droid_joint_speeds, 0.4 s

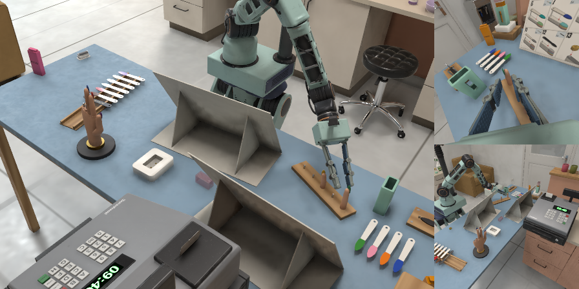R joints -52 45 24 115 38 -42 147, 312 593 85, 52 64 -57, 77 -64 -1, 28. Torso joints 330. Base. Camera 1279 861 998, -61 -46 -65, -62 78 2

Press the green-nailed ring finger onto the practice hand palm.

[0.08, 0.21, -0.02, -0.21, -0.24, 0.11, -0.03, 0.80, 0.000, 0.000, 0.000, 0.000]
